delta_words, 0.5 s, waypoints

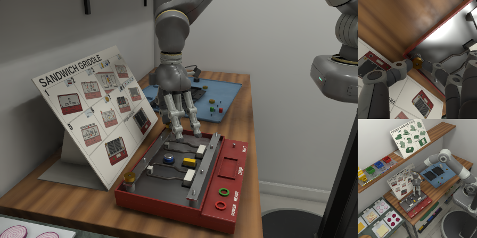R -18 355 754, -1 100 0, 50 1 -86, 18, tips 0 -22 175, 30 108 171, 0 19 178, -30 112 167. Base. Camera 1301, 1 42 91, 100 -3 0

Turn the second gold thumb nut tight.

R right 0 cw 58 close 15t500508498i500496502m500488496r500494504
